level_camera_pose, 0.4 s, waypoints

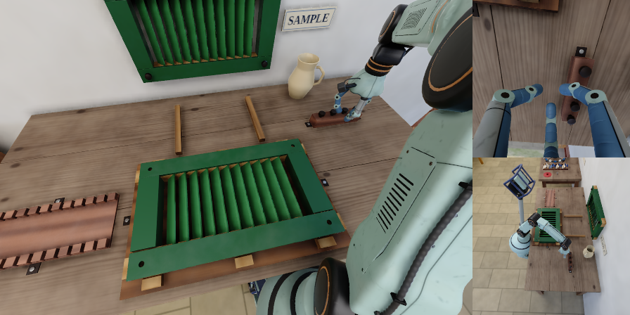R 382 415 464, 0 100 -1, 22 1 97, 32, tips 0 -24 146, 20 12 147, -21 12 146. Base. Head -11 56. Camera 517, 0 83 56, 100 0 0
R595604366500600499522501597032t500500500i500500500m500500500 B500500500 E500500

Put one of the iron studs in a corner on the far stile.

R621607389500600500533500595032
